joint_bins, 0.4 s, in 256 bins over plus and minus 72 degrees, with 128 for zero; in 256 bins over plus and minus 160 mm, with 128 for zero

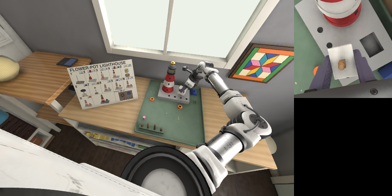R joints 49 82 -90 76 -82 76 -52, 854 -42 113, 7 33 -94, 97 -23 0, 37. Torso joints 671. Base. Camera 242 24 696, 60 20 -78, 32 -95 0

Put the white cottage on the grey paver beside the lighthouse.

104 128 132 77 135 141 77 64 128 128 128 128
